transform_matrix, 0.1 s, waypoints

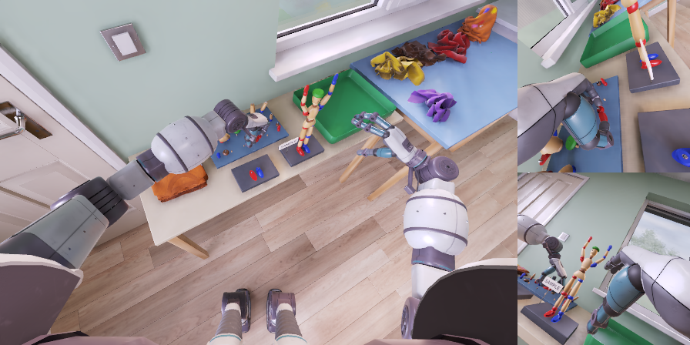R 593 -353 902, 56 66 -50, 33 38 87, 119, tips 21 -14 152, 30 130 154, 6 130 154. L 690 11 761, 0 0 -100, -78 62 0, 21, tips 24 -29 133, 25 -87 135, 9 -54 82. Base. Camera 124 1 1506, 47 0 -88, 1 -100 0
right matrix: -0.763 0.328 0.557 0.593 0.647 0.378 0.663 -0.353 0.007 0.866 -0.500 0.902; gripper: 0.119; thumb: 0.021 -0.014 0.152; index: 0.030 0.130 0.154; middle: 0.006 0.130 0.154
left matrix: -0.620 -0.785 -0.001 0.690 -0.785 0.620 -0.001 0.011 0.001 0.000 -1.000 0.761; gripper: 0.021; thumb: 0.024 -0.029 0.133; index: 0.025 -0.087 0.135; middle: 0.009 -0.054 0.082
base: 0.000 0.000 0.000

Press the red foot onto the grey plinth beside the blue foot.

right matrix: -0.761 0.332 0.558 0.593 0.649 0.378 0.660 -0.353 0.009 0.864 -0.503 0.902; middle: 0.006 0.130 0.155
left matrix: -0.286 -0.958 -0.001 0.634 -0.958 0.286 0.003 0.022 -0.003 0.001 -1.000 0.763; gripper: 0.017; thumb: 0.024 -0.031 0.132; index: 0.025 -0.085 0.134; middle: 0.009 -0.054 0.081
base: 0.000 0.000 -0.001
